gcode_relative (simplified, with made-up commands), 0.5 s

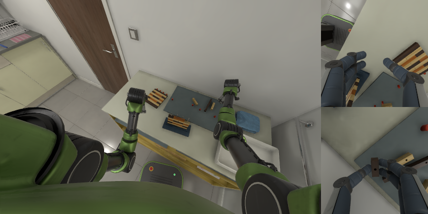R 736 -383 70, 0 0 -100, -67 74 0, 11, tips 0 -13 146, 12 16 147, -12 15 147. L 481 220 155, 0 0 -100, 97 26 0, 35, tips 0 27 145, 12 -25 146, -12 -25 147. Base. Camera 104 14 800, 53 11 -84, 21 -98 0

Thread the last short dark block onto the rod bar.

T1 G91 G1 X-78.0 Y80.7 Z59.4 A-0.2 B-0.7 C11.0 S0.0
T2 G91 G1 X-0.1 Y0.3 Z0.0 A0.0 B0.0 C0.0 S35.2
